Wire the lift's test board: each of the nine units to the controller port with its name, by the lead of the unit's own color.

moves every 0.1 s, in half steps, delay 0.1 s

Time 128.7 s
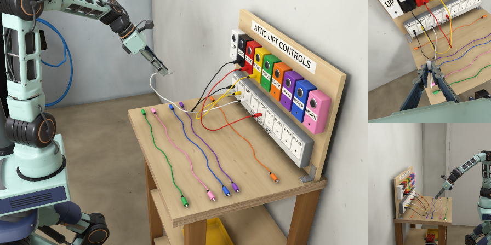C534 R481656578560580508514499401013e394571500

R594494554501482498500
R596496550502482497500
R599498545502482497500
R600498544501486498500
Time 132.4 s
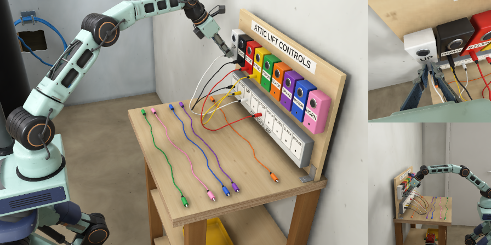C534 R542653606558579519533499406012e436603535

R497498498
R498498499500500500500
R498498499
hold
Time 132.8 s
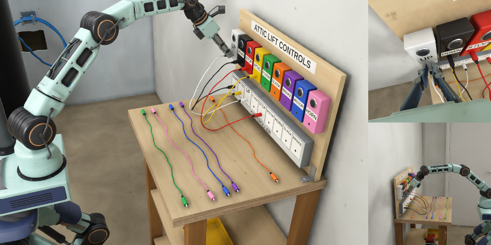C534 R542653606558579520533499406012e435601534

hold
R498498499500500500512
hold
hold
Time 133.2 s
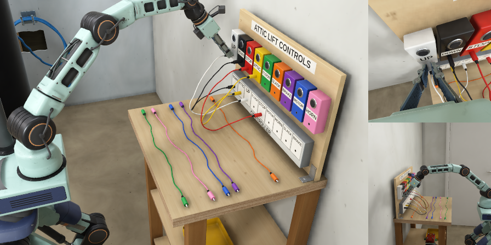C534 R542653606558579520533499406017e435601534

hold
R484498492
R453492477
R431488453500504500500
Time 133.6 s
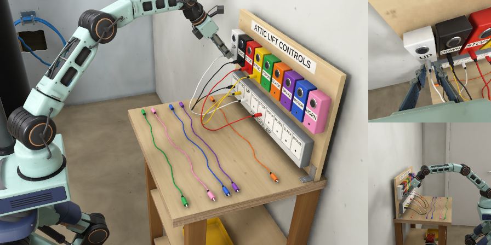C534 R540653605558579520533499406025e434600533

R427492433500514500500
R444500418499524502500
R462506411499532502500
R481512404499538502500
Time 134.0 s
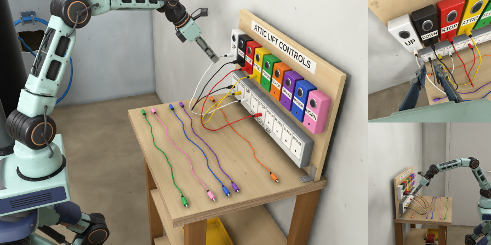C534 R526651590561578513521499402025e419585524

R497516402499540502500
R510520404499540502500
R519522405499540502500
R524522408499540502500
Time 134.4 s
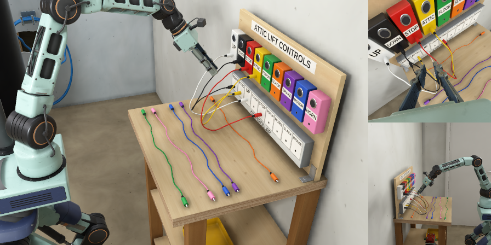C534 R526654569562579495493500400025e413581521

R531522408499540502500
R534524410499538502500
R538524412500538500500
R541524412498538499500
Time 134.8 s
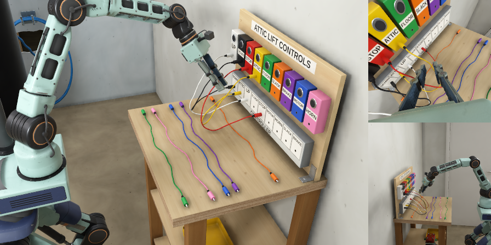C534 R532659549557579477464499407025e416583523

R542526413498538499500
R542528413500540500500
R544528414500540500500
R545530412498538499500
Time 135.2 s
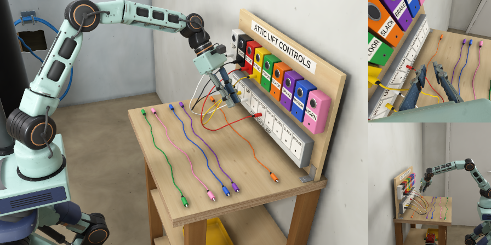C534 R541665530548579462438499421025e425589526

R546532415498538499500
R546532418500538500500
R547536416500538500500
R547542416500538500500
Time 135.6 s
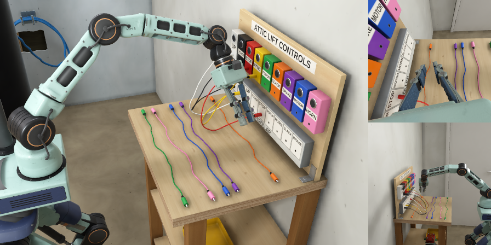C534 R551672511534579449418499443025e440601528

R549544420498536499500
R549548425498530499500
R547552431501518498500
R544550440
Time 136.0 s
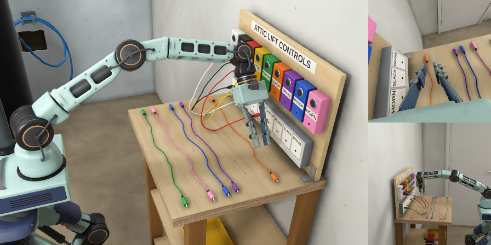C534 R562682494521579442406498465025e458619522

R537544455
R527534472498500499500
R518526483
R511518490
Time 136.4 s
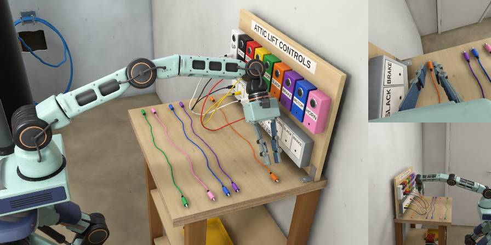C534 R569691485520579441406499467025e467631515

hold
hold
hold
hold
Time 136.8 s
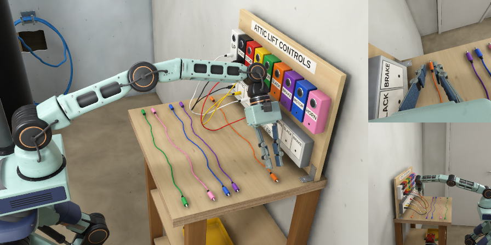C534 R569693485520578441406499466025e468633514

hold
R502516494
R505530489
R504536491
R502530497
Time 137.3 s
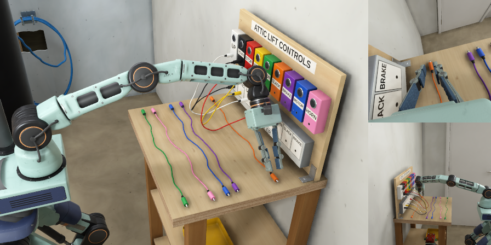C534 R570696483520578441406499466025e469634514

R500522500
R500516500
hold
hold
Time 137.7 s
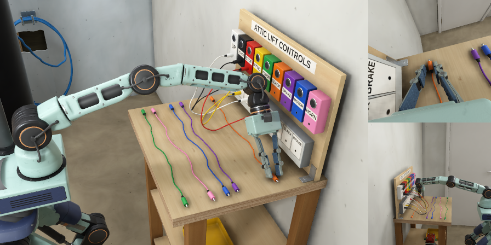C534 R570701483520578441406499466025e469636514

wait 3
R500504500500502500490
R500504500500502500490
R500504500502500501490
R502502501502500501481
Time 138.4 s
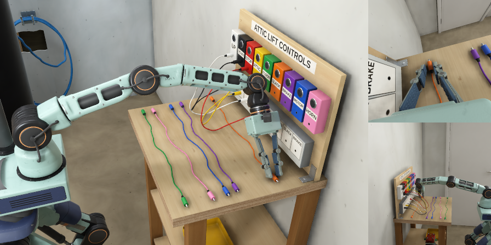C534 R570701483520578441406499467019e469636514

hold
hold
R500502500
hold
